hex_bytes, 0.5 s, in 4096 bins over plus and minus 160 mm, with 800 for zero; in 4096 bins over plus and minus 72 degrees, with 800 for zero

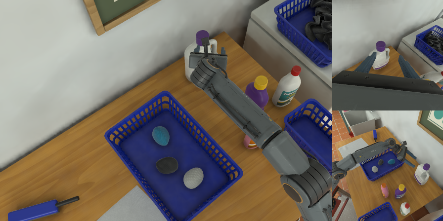R 91 1033 774, 13 60 79, 99 -1 -16, 83. Camera 1393, -7 89 45, 100 8 0

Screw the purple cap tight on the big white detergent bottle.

done
